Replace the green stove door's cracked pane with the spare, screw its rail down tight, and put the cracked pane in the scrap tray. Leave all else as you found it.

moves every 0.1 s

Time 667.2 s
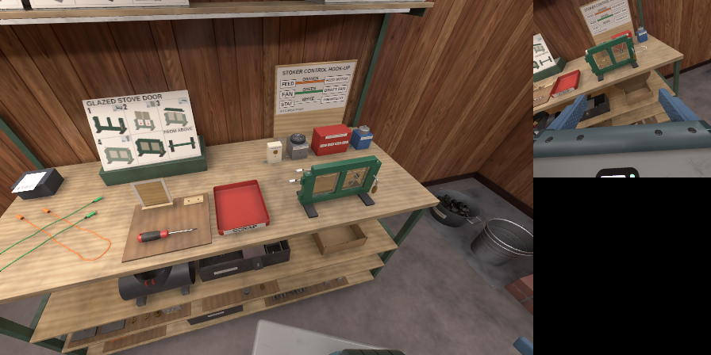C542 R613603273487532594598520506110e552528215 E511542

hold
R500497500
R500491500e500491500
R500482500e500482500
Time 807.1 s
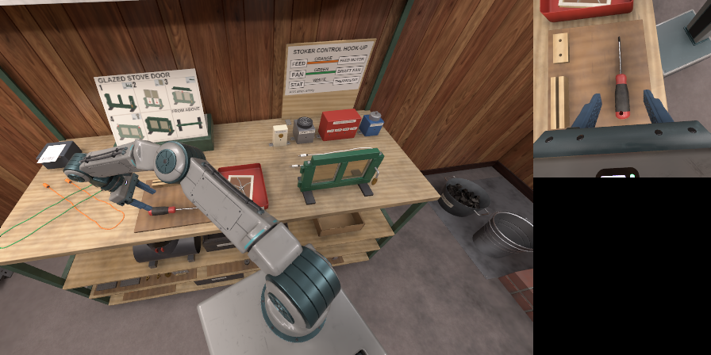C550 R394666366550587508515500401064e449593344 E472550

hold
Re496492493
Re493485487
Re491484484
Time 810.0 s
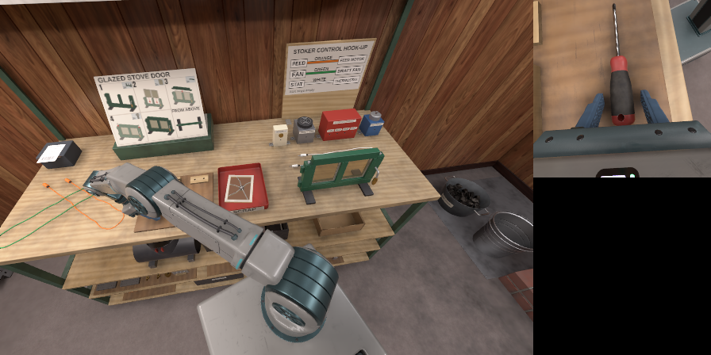C550 R393688367550587505512500401056e436600329 E472550

R501501500500500500460
R501501500500500500460
R500501500500500500490
R500501500500500500490
R500501500500500500490
hold
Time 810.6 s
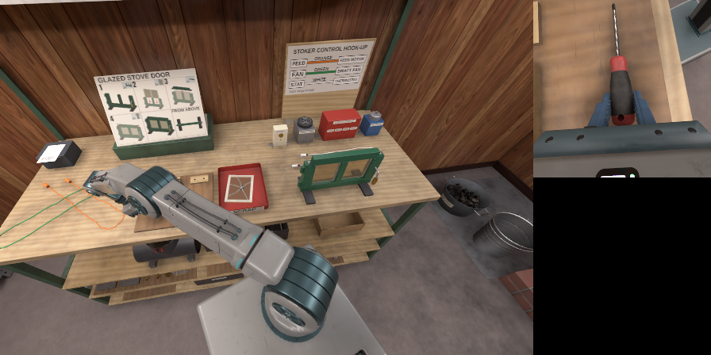C550 R393688367550587505511500401032e436600329 E472550

hold
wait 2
R497488497497498507500
R493474493493497514500
R492460491490495520500
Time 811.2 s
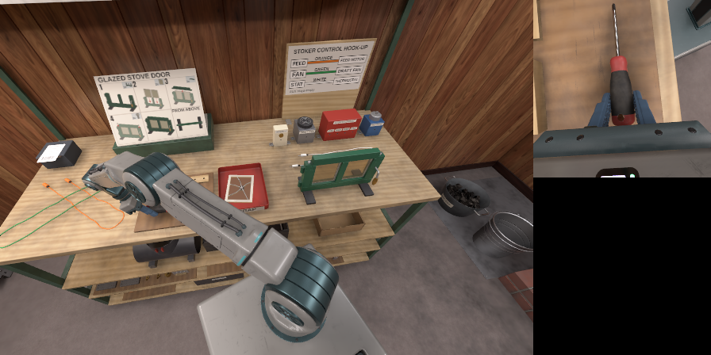C550 R391682365538592501515495401032e439591330 E472550

R494458489488494523500
R496455489487493527500
R499454490485493530500
R504455493483492532500
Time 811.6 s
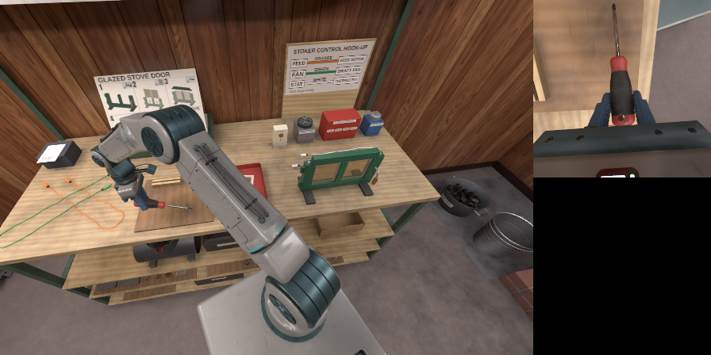C550 R390664361501599486528486405032e456565337 E472550

R508458496482491533500
R513463499482491534500
R517469502482491535500
R520477506482491535500
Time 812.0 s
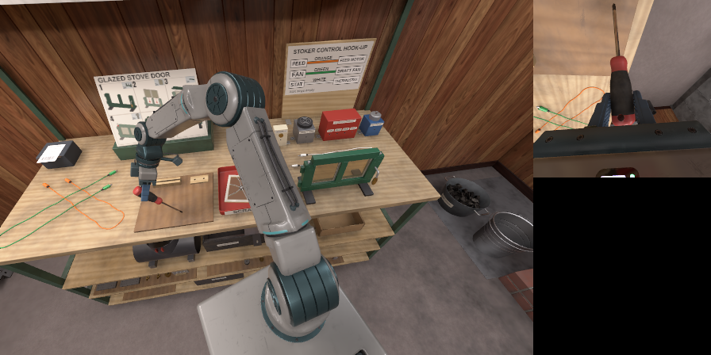C550 R395650361461584461548483414032e485556352 E472550

R522483508482491535500
R522490510482492534500
R522496512483492533500
R521503513485493530500
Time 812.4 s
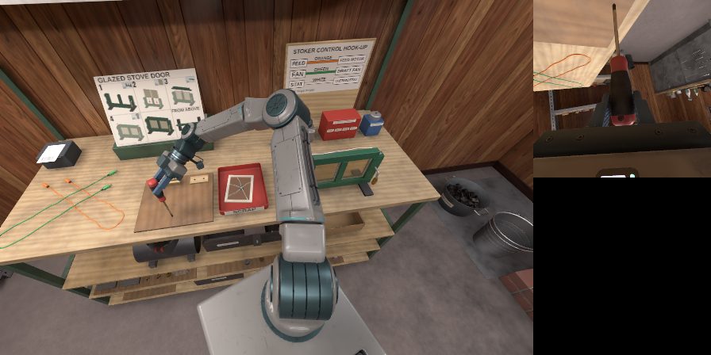C550 R404647365436548440564490424032e513576369 E472550

R519507512487494527500
R515509510489494523500
R512510508491495519500
R506510505
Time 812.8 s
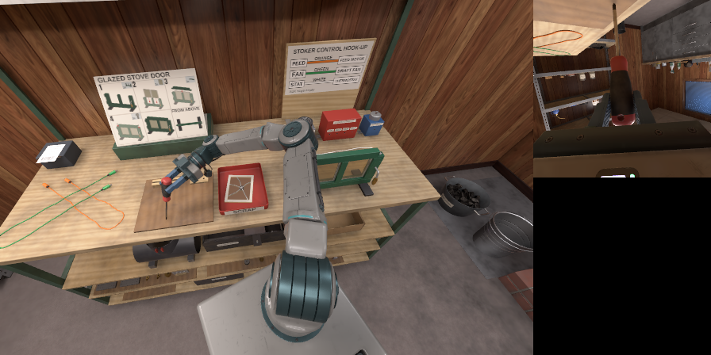C550 R411650369430518431571500429032e524602375 E472550

R502509502499499502500
R500508499507500493500
R500508499513500487500
R499509500519500481500
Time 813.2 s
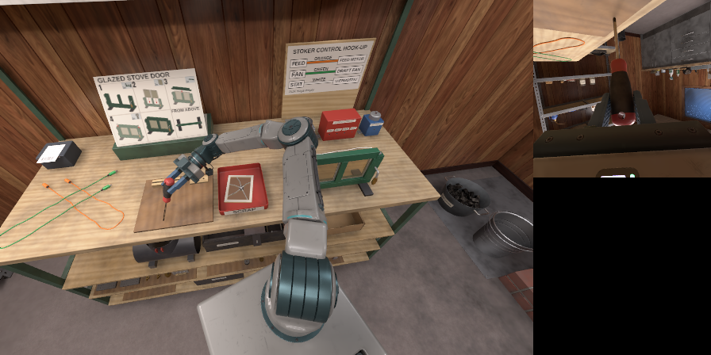C550 R411652369433531433571500429033e523600375 E472550

R499505500521500479500
R500502500521500478500
R502503501522500478500
R502504502522500478500
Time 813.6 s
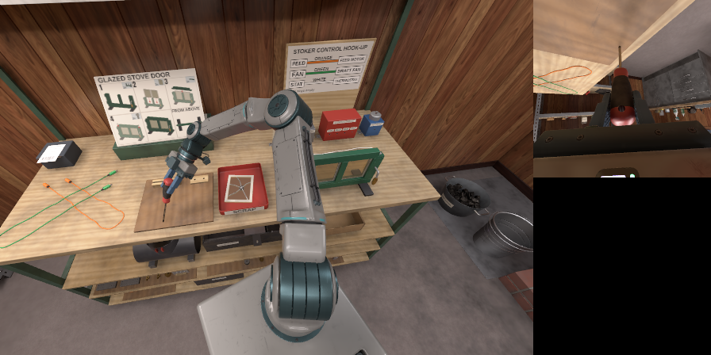C550 R411653369447565446571500430031e514576370 E472550

R502504502522500478500
R502502502519500481500
R502502502516499485490
R502502503511500489490
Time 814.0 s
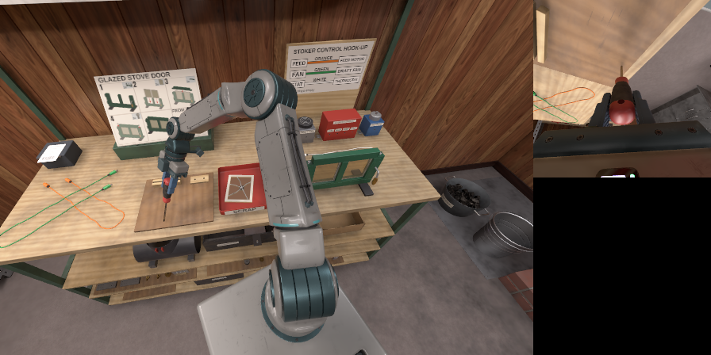C550 R411653370464586463571500430032e502559360 E472550

R501501502508500492490
hold
hold
hold
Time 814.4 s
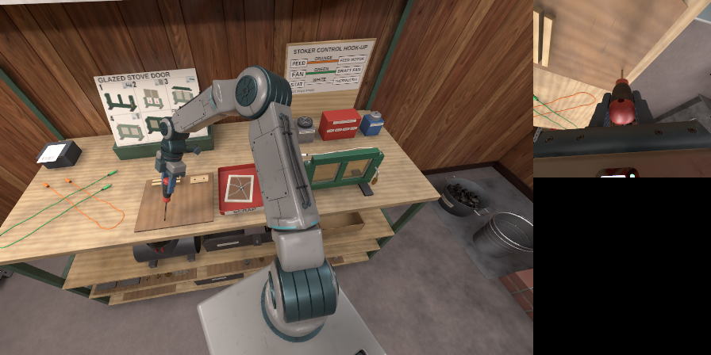C550 R411653370467588467571500430031e499556356 E472550

hold
hold
R501503501503500497500
R501504501504500496500
R500503500503500496500
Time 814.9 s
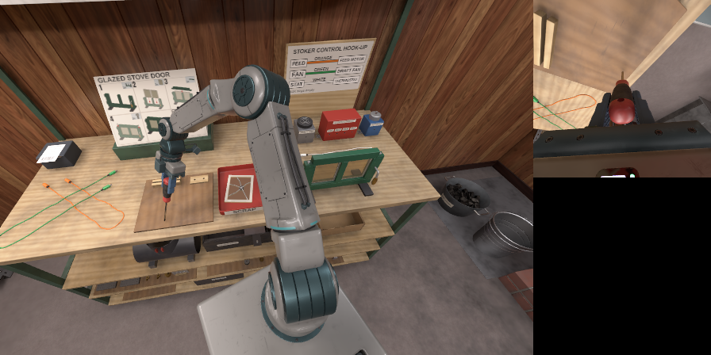C550 R411653370469590469571501430031e498555356 E472550

hold
hold
hold
R501487499502498499500
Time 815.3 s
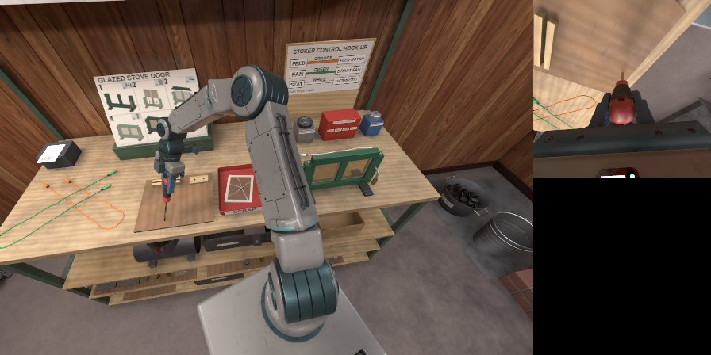C550 R411653370470590470571500430031e497555355 E472550

R503469499504496498500
R512451500505494499500
R525447503505493499500
R541454508504492499500
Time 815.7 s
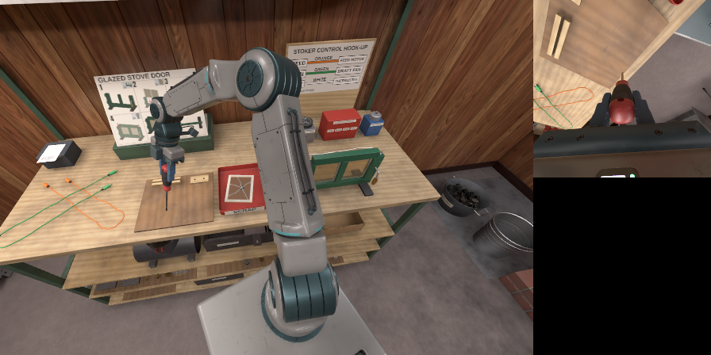C550 R418635371474593475577504436031e501545347 E472550

R551465511504492498500
R556473512504492498500
R558475512505492498500
R559476512505491498500
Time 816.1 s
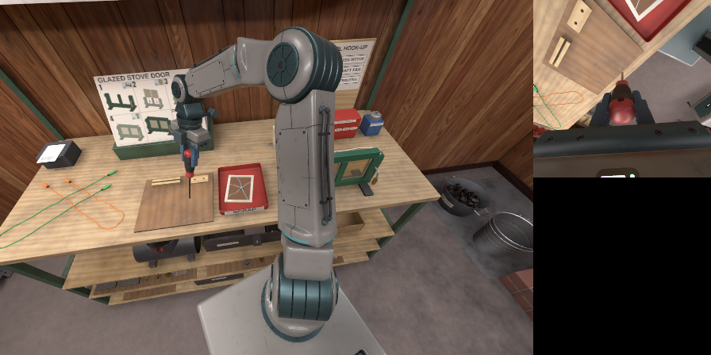C550 R441623376479595479584506445031e514535338 E472550

R559476512504491498500
R558477512504491498500
R558476512504492498500
R558476511504492498500
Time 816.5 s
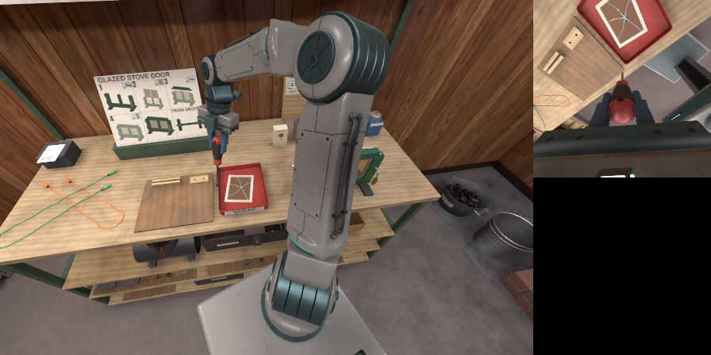C550 R464614381484597483590507456031e525528327 E472550

R558476511504492498500
R558477512504491498500
R558477512504491498500
R558477512504492498500
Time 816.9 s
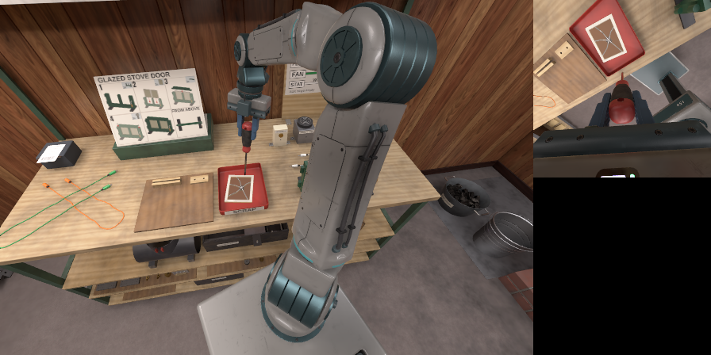C550 R488604385488598487594507468031e530524317 E472550

R558478511504492497500
R559481511504492497500
R560485512504491497500
R561492512504492497500
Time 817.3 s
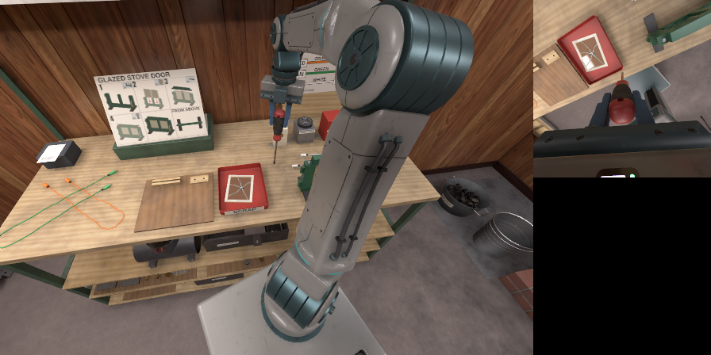C550 R512597390493599492598505480031e534522311 E472550

R560499512504492497500
R557504511504492497500
R552506510504491497500
R540505507504491497500e519504499
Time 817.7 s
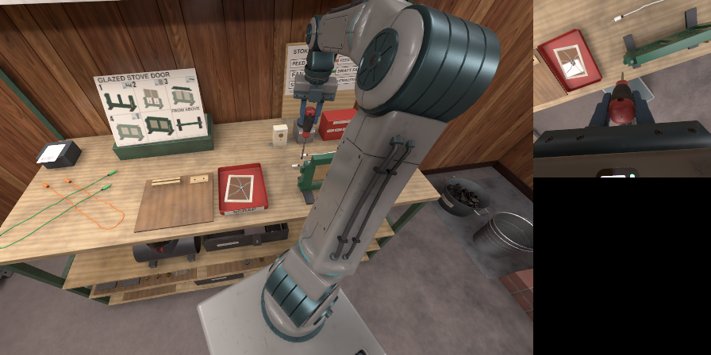C550 R534599394498600497600502492031e539523310 E472550

R527504504503492497500e524505498
R514502501502495498500e518504498
hold
hold
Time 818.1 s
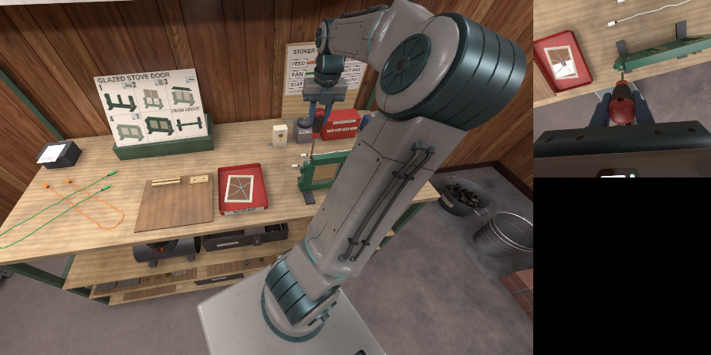C550 R540600395500600500600500498031e546525309 E472550

hold
hold
R500508504e509505505
R498515508e517509510
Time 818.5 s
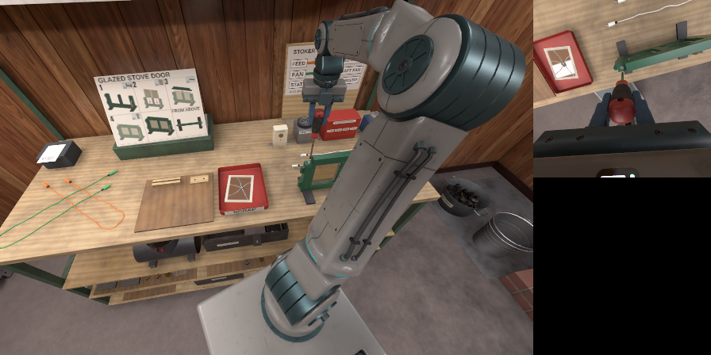C550 R540601396500600500600500498031e547525310 E472550

R499516507e517510509
R500512503e512507505
R500510500e509505502
R500509500501503501500e507503502
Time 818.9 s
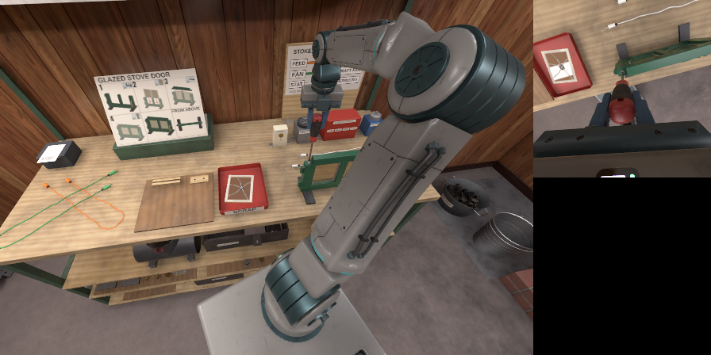C550 R539606398501600500600499497031e553528313 E472550

R500507500500523501500e498499501
R500507500500545501500e489496501
R499507500500557500500e480494501
R499507501500559500500e479494502
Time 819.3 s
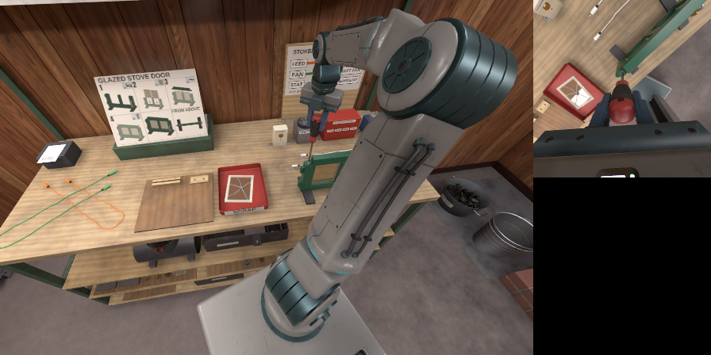C550 R540606398501600501581500441031e549527313 E472550

R500507501500560501500
R500507501500561501500
R500507500500561501500
R499507500500560501500
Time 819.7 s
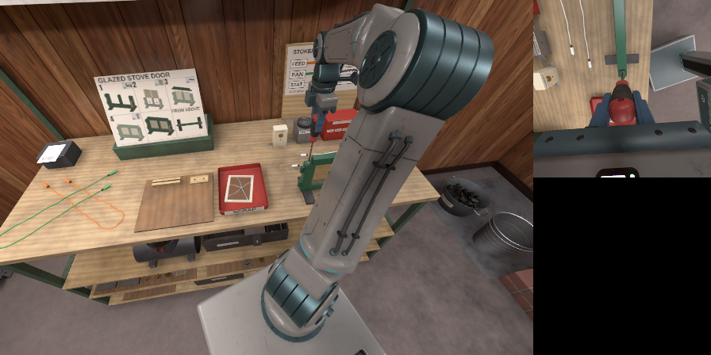C550 R540606398501600500510500401031e541525313 E472550

R499507500500560501500
R500507500500560501500
R499507500500561501500
R499506500501561500500e494499501
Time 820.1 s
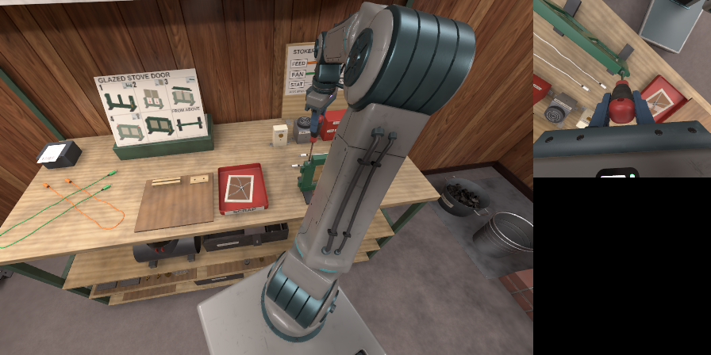C550 R540606398500600500433500426031e537524313 E472550

R499506500501560500500
R500506500501560501500
R500506501501560501500
R499506501500561500500
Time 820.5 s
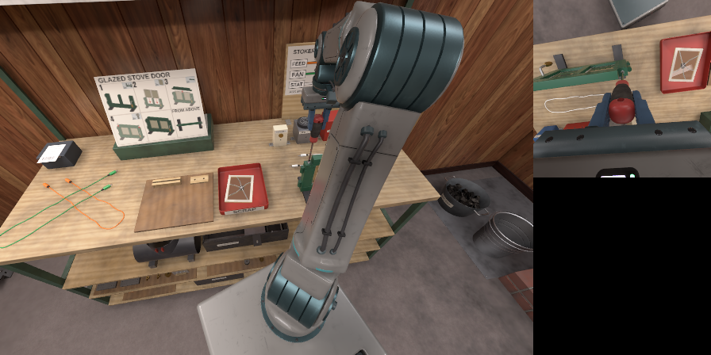C550 R540606397500600500400500500031e534523313 E472550

R499506501500561500500
R500506500501560500500
R500506500501560500500
R499506500501560500500
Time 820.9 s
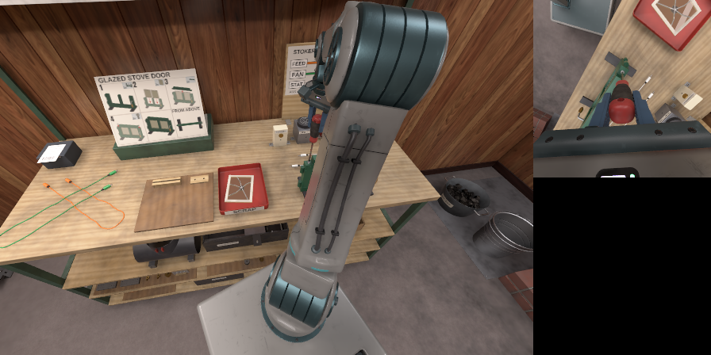C550 R540606397500600500433500574031e530523314 E472550

R499506501500561500500
R499506501500561500500e497500502
R499506501500560500500e498500502
R500506501500560500500e497500502
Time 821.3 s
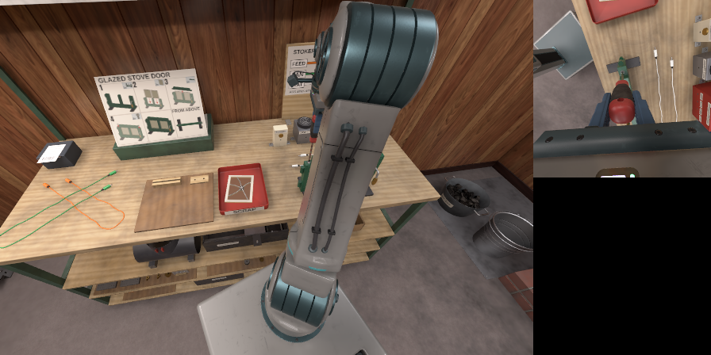C550 R540607397500600500510500599031e528522314 E472550

R500506501501560500500e495501502
R499506501500561500500
R499506501500561500500
R499506501500560500500
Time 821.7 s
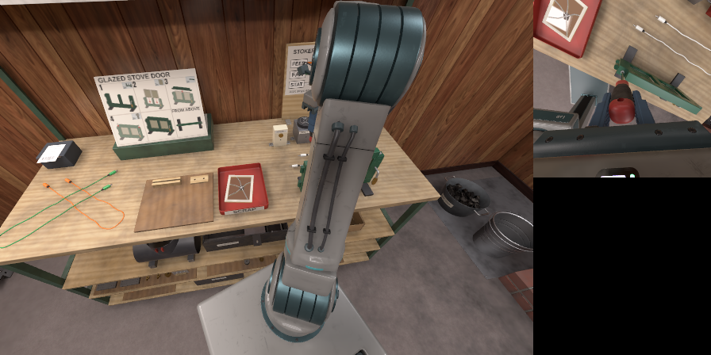C550 R540606398500600500581500559031e526522315 E472550

R499506501500560500500
R499505501500557500500
R500499501500537500500
R500492500500512501500
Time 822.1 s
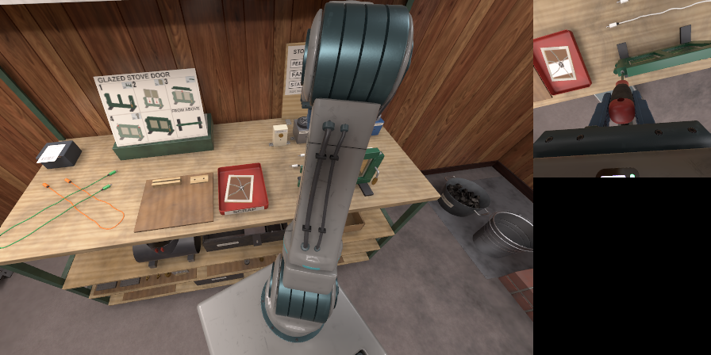C550 R540606398500600500600500500031e524522315 E472550

R500491500500480501500
R500494499500456501500
R499499499500443500500
R500500500500441500500e508499498
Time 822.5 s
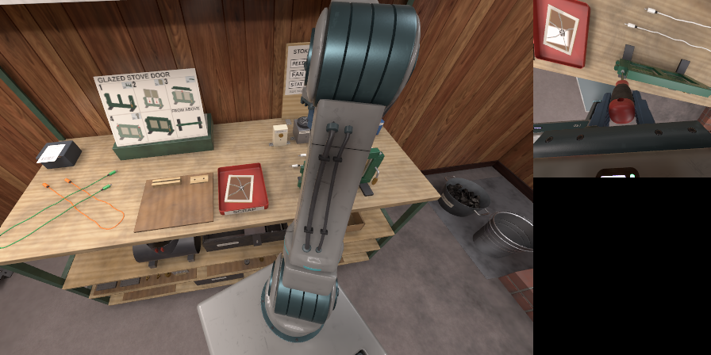C550 R539604397500600500582500557031e524522314 E472550

R500500499500441500500
R501500499500441501500
R500500499499440501500
R500500499499440500500
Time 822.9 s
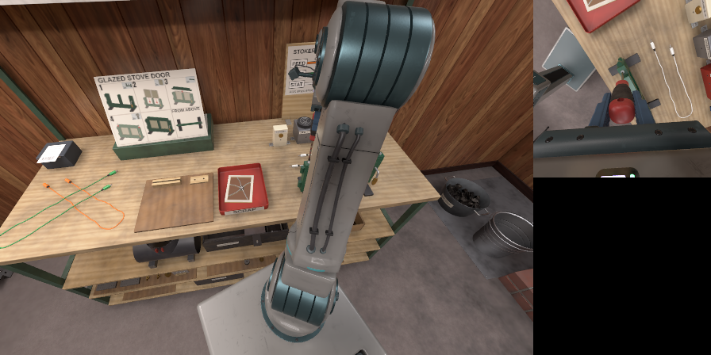C550 R540604397500600500513500599031e527522313 E472550

R501500500500440500500
R501500500500440501500
R501500500500440501500
R501500500500441500500e509501499
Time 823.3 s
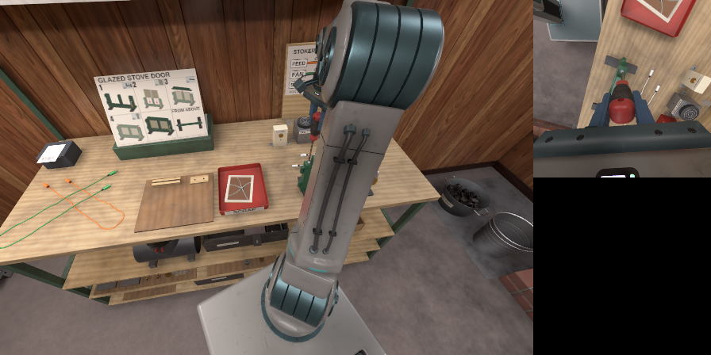C550 R540605397499600500435499576031e529522313 E472550

R500500500500441500500
R501499500499440500500
R500499501499440500500
R500500501500440500500
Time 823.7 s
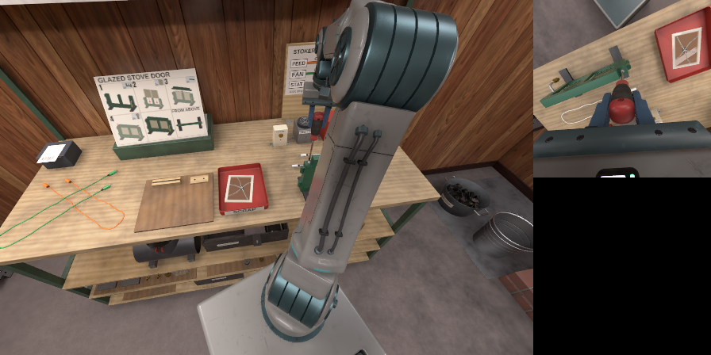C550 R540604397500600500400500503031e532523313 E472550

R500500501500441501500
R500500500500441501500
R500500501500440500500
R499500500500440500500e510502499
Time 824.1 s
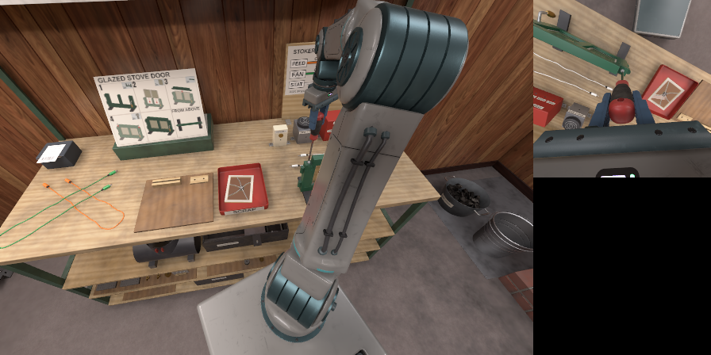C550 R540604398500600500431500428031e534523312 E472550

R499500500500440500500
R500500500500440500500
R499499500500440501500
R499499500499441501500
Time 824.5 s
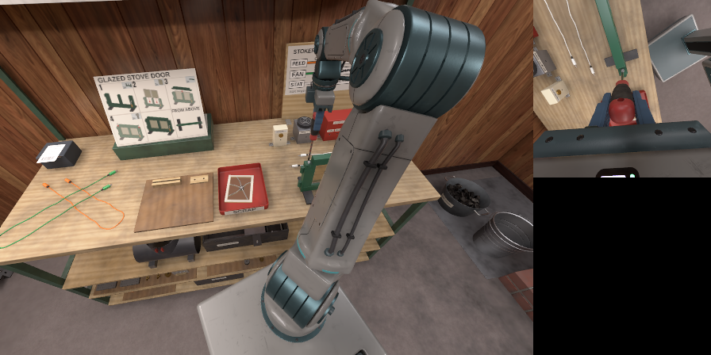C550 R540604398500600500507500400031e538524312 E472550

R500500500500441500500e516504500
R500501500500440500500
R500500499500440500500
R499499499500440501500
